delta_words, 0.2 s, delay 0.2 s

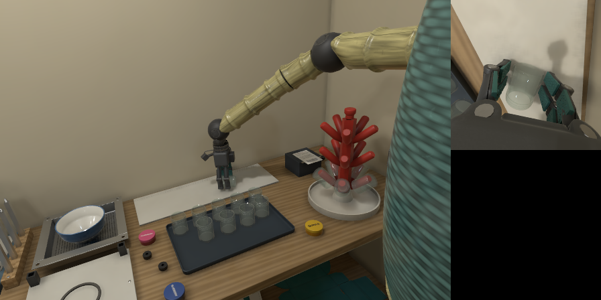R -59 637 1069, 2 100 -1, 16 1 99, 66. Camera 673, -4 42 91, 100 9 0

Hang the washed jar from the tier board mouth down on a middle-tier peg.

R left 5 down 1 away 1 tipnear 1 tipright 9
